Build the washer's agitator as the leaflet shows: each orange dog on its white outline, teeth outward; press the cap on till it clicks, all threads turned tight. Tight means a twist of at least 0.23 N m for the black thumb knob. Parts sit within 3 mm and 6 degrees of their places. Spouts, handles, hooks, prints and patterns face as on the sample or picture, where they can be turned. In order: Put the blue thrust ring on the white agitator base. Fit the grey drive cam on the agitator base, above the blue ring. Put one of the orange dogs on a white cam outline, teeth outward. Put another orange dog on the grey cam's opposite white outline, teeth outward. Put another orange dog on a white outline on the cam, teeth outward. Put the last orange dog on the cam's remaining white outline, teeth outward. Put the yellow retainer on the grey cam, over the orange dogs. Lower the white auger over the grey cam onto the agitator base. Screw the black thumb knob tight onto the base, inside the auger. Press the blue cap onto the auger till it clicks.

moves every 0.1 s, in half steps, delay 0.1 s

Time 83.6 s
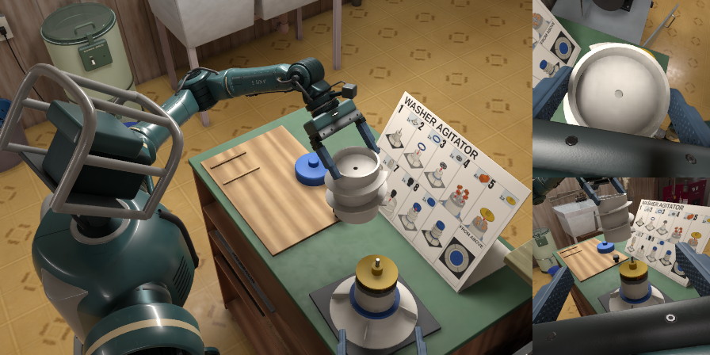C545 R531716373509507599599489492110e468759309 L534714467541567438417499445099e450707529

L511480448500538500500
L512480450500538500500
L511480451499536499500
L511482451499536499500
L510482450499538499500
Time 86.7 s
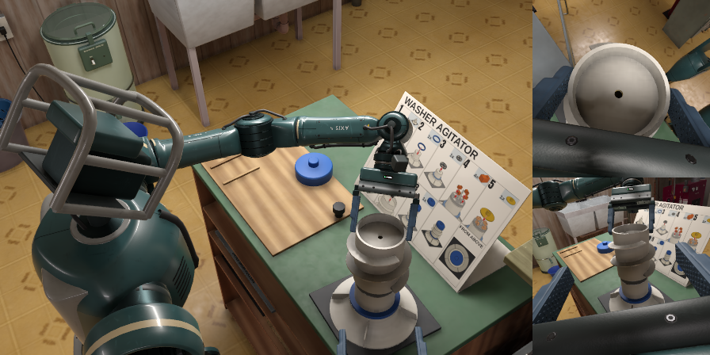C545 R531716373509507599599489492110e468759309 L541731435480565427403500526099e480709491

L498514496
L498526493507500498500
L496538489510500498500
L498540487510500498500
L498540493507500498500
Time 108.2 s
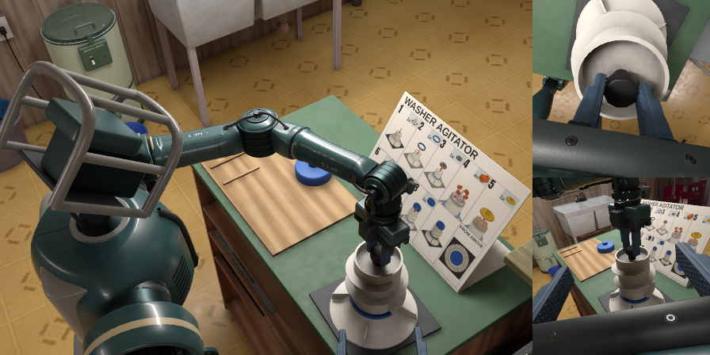C545 R531716373509507599599489492110e468758310 L541746434500600500535500406033e483699481

L500500500500610500500
L500500500500610500500
L500500500500610500500
L499500501500610500500
L499500501500610500500
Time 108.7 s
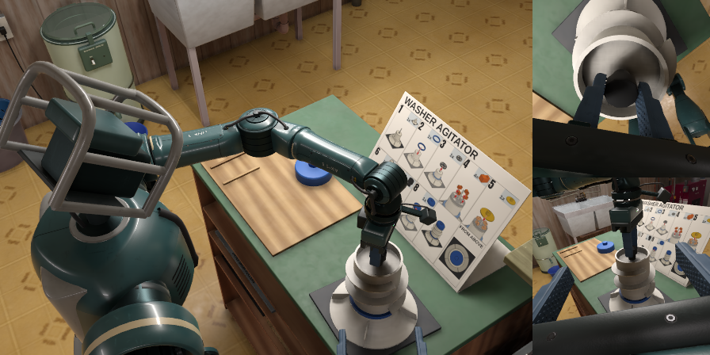C545 R531716373509507599599489492110e468758310 L541746434500600500439500421033e483698481

L500500500500610500500
L500500500500610500500
L501500501500612500500
L501500501500612500500
L501500501500610500500
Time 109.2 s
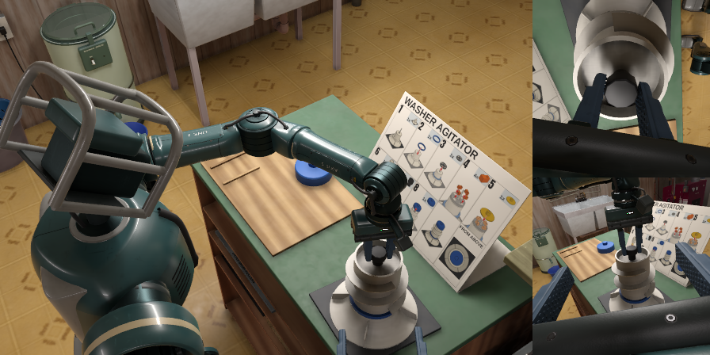C545 R531716373509507599599489492110e468758310 L541746434500600500401500512033e483698481

L501500501500610500500e499508501
L501500501500610500500
L501500501500610500500
L501500501500610500500
L501500501500610500500
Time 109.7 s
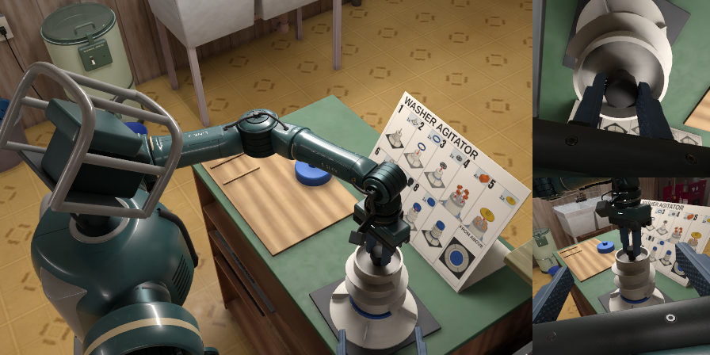C545 R531716373509507599599489492110e468758310 L541746434500600500458500591033e483699481

L501500501500610500500
L501500501500610500500
L500500500500586500500
L500500500500542500500
L500500500500512500500
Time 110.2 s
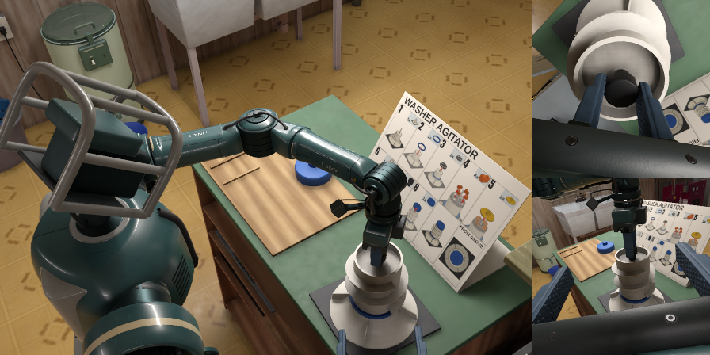C545 R531716373509507599599489492110e468758310 L541746434500600500544500590033e483699481

hold
hold
L500500500500500500511
hold
hold
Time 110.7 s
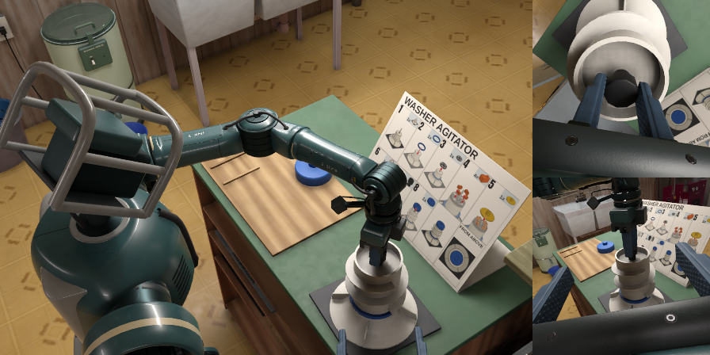C545 R531716373509507599599489492110e468758310 L541746434500600500546500589041e483699481

hold
L500500500500474500500
L500500500500432500500
L500500500500402500500
L500500500500392500500
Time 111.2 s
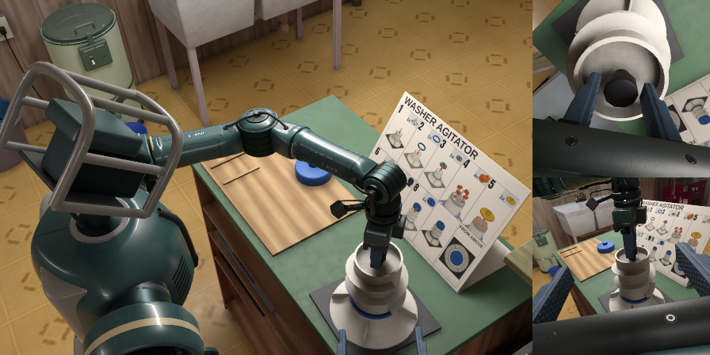C545 R531716373509507599599489492110e468758310 L541746434500600500515500599044e483699481

L500500500500390500500
L500500500500390500500
L500500500500390500500
L500500500500390500500
L500500500500388500500
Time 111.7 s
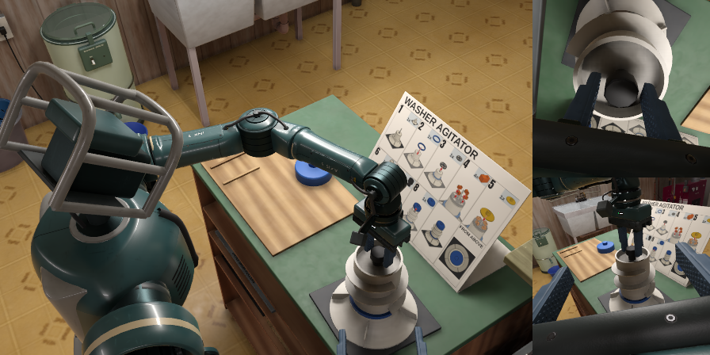C545 R531716373509507599599489492110e468758310 L541746434500600500424500565044e483699481

L500500500500388500500
L500500500500390500500
L500500500500390500500
L500500500500390500500
L500500500500390500500
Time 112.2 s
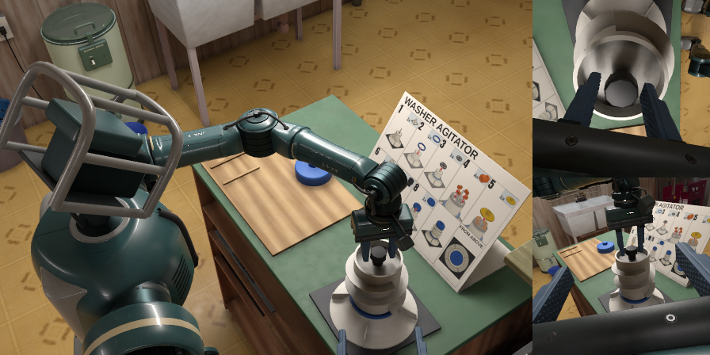C545 R531716373509507599599489492110e468758310 L541746434500600500405500468044e483699481

L500500500500390500500
L500500500500390500500
L500500500501390499500
L500502500501390499500
L500500500500390500500
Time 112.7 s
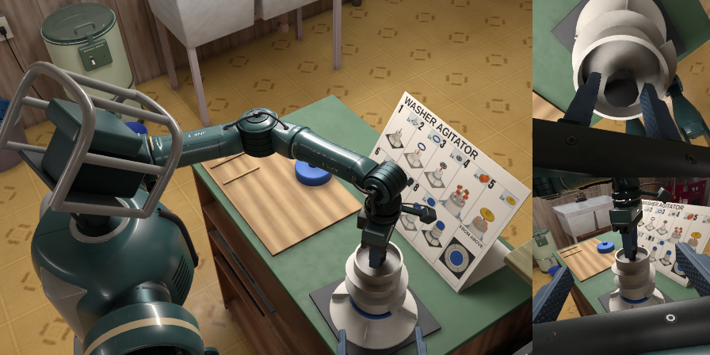C545 R531716373509507599599489492110e468758310 L541746434500600500478500403044e483699481

L500500500500390500500
L500500500500390500500e499508501
Re504504501 L500500500500390500500
L500500500500390500500
L500500500500390500500
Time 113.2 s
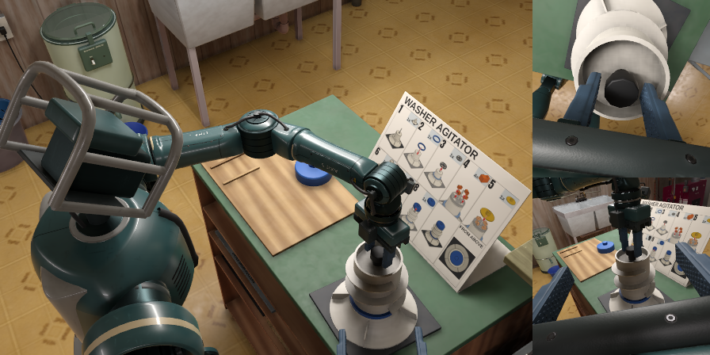C545 R531716373509507599599490492110e468759310 L541746434500600500571500430044e483700481

L500498500500390500500
L500500500500390500500
L500502500500388500500
L500502500500388500500
L500500500500414500500
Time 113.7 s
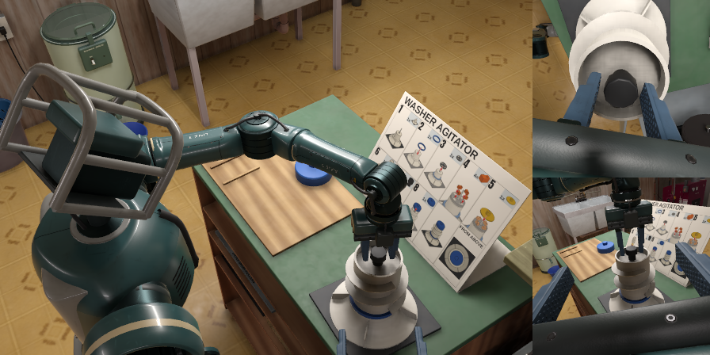C545 R531716373509507599599489492110e468759310 L541746434500600500597500525044e483700481

L500500500500458500500
hold
hold
L500500500500502500484
hold
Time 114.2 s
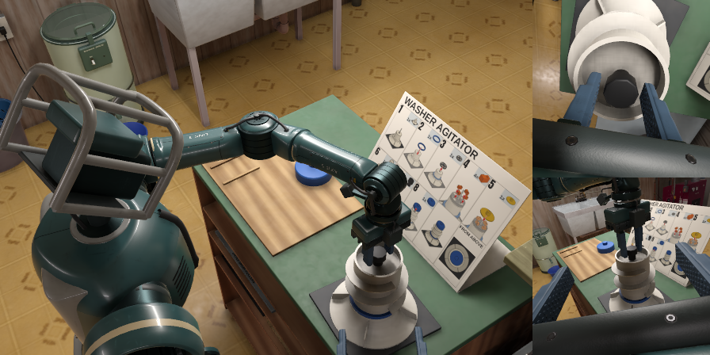C545 R531716373509507599599489492110e468759310 L541746434500600500586500551044e483701481

L500500500500500500500
hold
L500500500500508500500
L500500500500546500500
L500500500500586500500
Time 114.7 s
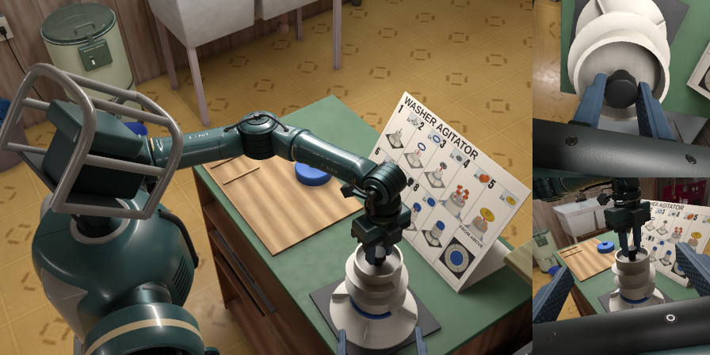C545 R531716373509507599599489492110e468759310 L541746434500600500589500546032e483700481

L500500500500606500500
L500500500500610500500
L500500500500610500500
L500500500500610500500
L500500500500610500500
